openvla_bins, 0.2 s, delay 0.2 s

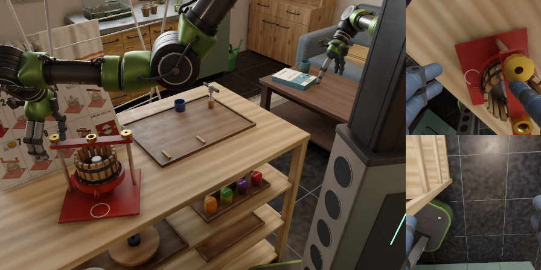R 519 -244 1353, -3 80 60, 77 -37 52, 126, tips 0 -75 146, 12 74 147, -12 74 147. L -391 26 847, -1 87 49, 20 -48 86, 75, tips 0 49 145, 12 -43 147, -12 -43 147. Base. Camera 718, 0 -83 -56

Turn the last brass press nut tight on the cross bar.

127 128 128 128 128 128 255 128 128 128 128 128 128 128 128 128 117 126 132 128 128 128 133 128 127 128 128 128 128 128 128 128 128 128 128
